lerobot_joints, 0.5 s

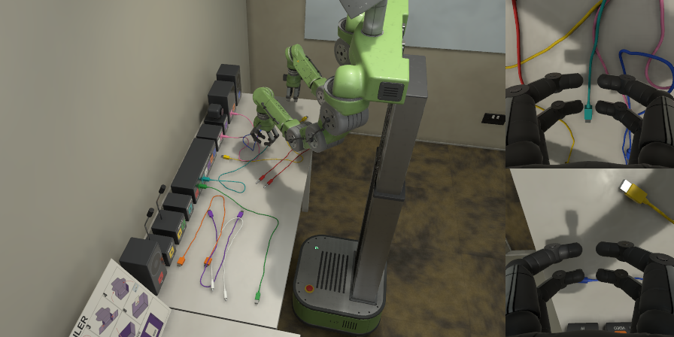R joints 50 -5 46 64 132 132 -9, 356 -526 924, 1 0 -100, -1 100 0, 14, tips 18 -15 130, 18 15 131, -18 15 131, -18 -15 131. L joints -48 31 9 57 139 120 -9, 431 -196 899, 0 1 -100, 96 -29 -1, 15, tips 18 15 130, 18 -15 130, -18 -15 131, -18 15 131. Torso joints 818. Base. Camera 60 1323 2249, 20 -69 -70, -97 -24 -4
{"right_j1.pos": 50.0, "right_j2.pos": -5.3, "right_j3.pos": 45.9, "right_j4.pos": 64.4, "right_j5.pos": 131.8, "right_j6.pos": 132.0, "right_j7.pos": -8.7, "right_grip.pos": 11, "right_thumb_x.pos": 18.1, "right_thumb_y.pos": -15.2, "right_thumb_z.pos": 130.5, "right_index_x.pos": 18.4, "right_index_y.pos": 14.8, "right_index_z.pos": 130.7, "right_middle_x.pos": -18.4, "right_middle_y.pos": 14.9, "right_middle_z.pos": 130.5, "right_ring_x.pos": -18.4, "right_ring_y.pos": -14.8, "right_ring_z.pos": 130.6, "left_j1.pos": -48.4, "left_j2.pos": 30.6, "left_j3.pos": 9.1, "left_j4.pos": 56.8, "left_j5.pos": 138.8, "left_j6.pos": 119.8, "left_j7.pos": -9.4, "left_grip.pos": 12, "left_thumb_x.pos": 18.3, "left_thumb_y.pos": 15.3, "left_thumb_z.pos": 130.3, "left_index_x.pos": 18.4, "left_index_y.pos": -15.2, "left_index_z.pos": 130.3, "left_middle_x.pos": -18.4, "left_middle_y.pos": -15.3, "left_middle_z.pos": 130.8, "left_ring_x.pos": -18.4, "left_ring_y.pos": 15.2, "left_ring_z.pos": 130.7, "t1.pos": 818.2, "forward.pos": 0.0, "left.pos": 0.0, "turn_left.pos": 0.0}

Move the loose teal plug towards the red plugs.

{"right_j1.pos": 50.0, "right_j2.pos": -5.2, "right_j3.pos": 45.9, "right_j4.pos": 64.3, "right_j5.pos": 131.9, "right_j6.pos": 132.1, "right_j7.pos": -8.8, "right_grip.pos": 11, "right_thumb_x.pos": 18.1, "right_thumb_y.pos": -15.1, "right_thumb_z.pos": 130.5, "right_index_x.pos": 18.4, "right_index_y.pos": 14.7, "right_index_z.pos": 130.2, "right_middle_x.pos": -18.4, "right_middle_y.pos": 14.7, "right_middle_z.pos": 130.4, "right_ring_x.pos": -18.4, "right_ring_y.pos": -15.4, "right_ring_z.pos": 130.9, "left_j1.pos": -49.1, "left_j2.pos": 32.8, "left_j3.pos": 5.2, "left_j4.pos": 53.6, "left_j5.pos": 143.9, "left_j6.pos": 111.2, "left_j7.pos": -5.2, "left_grip.pos": 12, "left_thumb_x.pos": 18.3, "left_thumb_y.pos": 15.7, "left_thumb_z.pos": 130.0, "left_index_x.pos": 18.4, "left_index_y.pos": -15.2, "left_index_z.pos": 130.1, "left_middle_x.pos": -18.4, "left_middle_y.pos": -15.2, "left_middle_z.pos": 130.9, "left_ring_x.pos": -18.4, "left_ring_y.pos": 15.0, "left_ring_z.pos": 130.8, "t1.pos": 818.2, "forward.pos": 0.0, "left.pos": -0.1, "turn_left.pos": 0.0}
